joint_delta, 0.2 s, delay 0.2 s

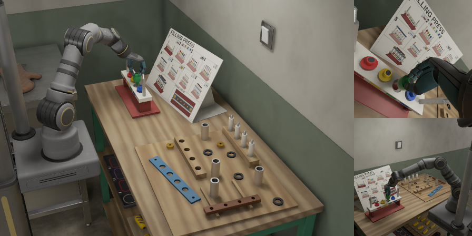R joints -39 32 16 84 -51 53 84, 461 368 154, 0 -1 -100, 100 -9 0, 14, tips 12 24 104, 18 50 105, 4 51 105. Torso joints 582. Base. Camera -32 -1399 1085, 30 79 -54, 93 -36 0

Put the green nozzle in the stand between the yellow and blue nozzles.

R488528487508481479529486t502508499i500495498m500497499 B500500500
